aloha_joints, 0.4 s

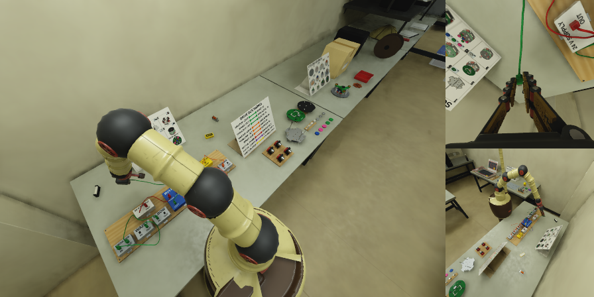R joints -19 41 13 97 -90 3 57, 724 220 205, 48 10 -87, -69 65 -30, 15. Torso joints 351. Base. Camera 32 143 1075, 44 -42 -79, -69 -72 0
[-0.330, 0.709, 0.233, 1.691, -1.562, 0.060, 0.999, 0.11, 0.351, 0.000, 0.000, 0.000]

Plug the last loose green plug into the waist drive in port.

[-0.549, 0.829, -0.038, 1.844, -1.135, 0.470, 0.567, 0.00, 0.351, 0.000, 0.000, 0.000]
